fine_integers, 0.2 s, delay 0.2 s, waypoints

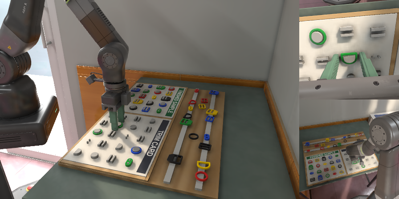R 422 -162 29, -1 0 -100, 43 90 0, 42. Camera 430 -854 439, 13 89 -43, 99 -15 -2
42196,-16195,2908,-6953,-30566,-20,4210

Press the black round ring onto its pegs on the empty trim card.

42381,-16266,4210,-7096,-30560,-10,4198
